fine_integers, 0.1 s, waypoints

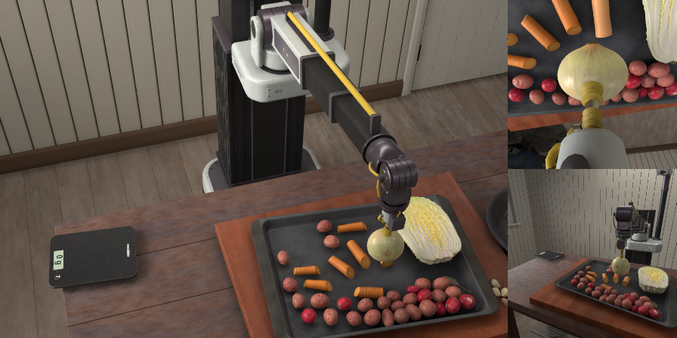R 885 -11 190, 0 0 -100, 0 100 0, 0. Camera 1825 -601 1482, -68 19 -71, 28 96 0
88477,-1126,19042,11,-31412,-13,0

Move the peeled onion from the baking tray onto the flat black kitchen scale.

85466,-8741,19836,-1,-31416,2,0
